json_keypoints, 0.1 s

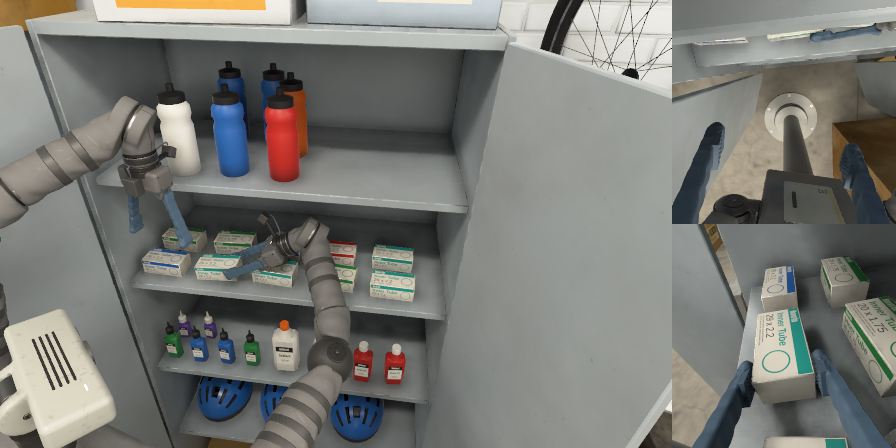R 610 106 39, -25 84 -48, 96 28 0, 60. L 425 143 248, 0 0 -100, 0 -100 0, 124. Camera -138 -512 772, 78 33 -54, 39 -92 1
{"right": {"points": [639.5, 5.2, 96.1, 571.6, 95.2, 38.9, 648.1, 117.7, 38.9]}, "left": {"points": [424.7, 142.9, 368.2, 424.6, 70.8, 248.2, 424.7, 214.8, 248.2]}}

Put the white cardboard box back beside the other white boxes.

{"right": {"points": [639.9, 4.4, 91.9, 573.9, 94.5, 33.9, 646.8, 116.0, 34.0]}, "left": {"points": [424.5, 143.0, 368.2, 424.5, 71.0, 248.2, 424.5, 215.0, 248.2]}}
